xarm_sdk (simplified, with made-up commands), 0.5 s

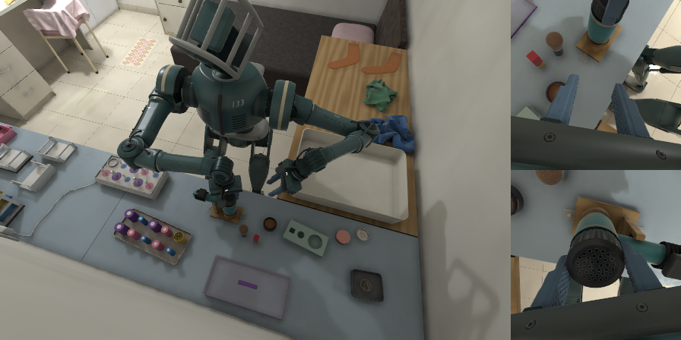R 371 69 170, 1 0 -100, 36 -93 0, 57. L 327 227 229, 17 -57 -80, -95 -30 1, 40. Base. Camera 727 237 1005, -51 -9 -85, -20 98 1
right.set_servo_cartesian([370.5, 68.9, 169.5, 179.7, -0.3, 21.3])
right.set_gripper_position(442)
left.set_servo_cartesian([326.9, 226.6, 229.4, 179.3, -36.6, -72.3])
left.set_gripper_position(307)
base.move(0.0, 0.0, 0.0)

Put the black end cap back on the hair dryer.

right.set_servo_cartesian([371.2, 71.4, 167.2, 180.3, -0.9, -40.4])
right.set_gripper_position(366)
left.set_servo_cartesian([327.0, 226.7, 229.4, 179.3, -36.6, -72.2])
base.move(0.0, -0.1, 0.0)
